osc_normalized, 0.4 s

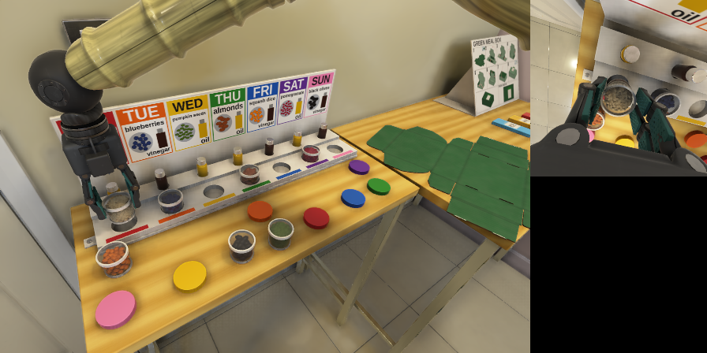R 857 199 948, -1 0 -100, -26 -97 1, 50. Base. Camera 389 300 1328, 51 -60 -62, -73 -68 5

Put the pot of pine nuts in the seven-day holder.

[0.013, 0.019, -0.056, 0.000, 0.000, 0.000, 0.17, 0.000, 0.000, 0.000]
